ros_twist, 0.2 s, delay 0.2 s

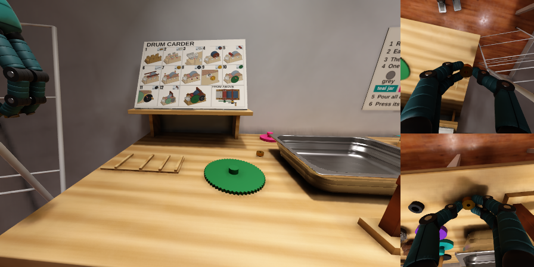R 224 -548 878, 22 -2 -97, 30 95 4, 13, tips 0 -16 145, 12 16 145, -12 13 146. L 459 209 1061, 1 -1 -100, 15 99 -1, 13, tips 0 16 145, 12 -14 145, -12 -14 146. Base. Head -12 17. Camera 199 -19 1083, 93 -20 -30, -21 -98 0

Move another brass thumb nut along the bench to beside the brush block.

right_twist: {linear: {x: 0.003, y: 0.002, z: 0.000}, angular: {x: 0.00, y: -0.05, z: -0.04}}
right_gripper: {position: 0.016}
right_thumb: {thumb_x: 0.000, thumb_y: -0.037, thumb_z: 0.010}
right_index: {index_x: 0.000, index_y: 0.030, index_z: 0.005}
right_middle: {middle_x: 0.000, middle_y: 0.031, middle_z: 0.005}
left_twist: {linear: {x: 0.000, y: 0.000, z: 0.000}, angular: {x: 0.00, y: 0.00, z: 0.00}}
left_gripper: {position: 0.000}
left_thumb: {thumb_x: 0.000, thumb_y: 0.000, thumb_z: 0.000}
left_index: {index_x: 0.000, index_y: 0.000, index_z: 0.000}
left_middle: {middle_x: 0.000, middle_y: 0.000, middle_z: 0.000}
cmd_vel: {linear: {x: 0.000, y: 0.000}, angular: {z: 0.00}}
head: {pan: 0.00, tilt: 0.00}
